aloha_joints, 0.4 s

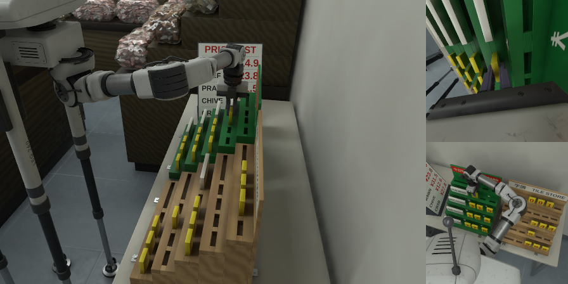R joints 26 105 -93 98 -76 85 -19, 719 208 213, 1 0 -100, 100 1 1, 11. Torso joints 685. Base. Camera 761 -900 783, -8 84 -54, 99 11 3
[0.455, 1.839, -1.624, 1.712, -1.319, 1.477, -0.340, 0.10, 0.685, 0.000, 0.000, 0.000]

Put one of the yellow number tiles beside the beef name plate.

[0.454, 1.827, -1.639, 1.716, -1.333, 1.463, -0.333, 0.00, 0.685, 0.000, 0.000, 0.000]
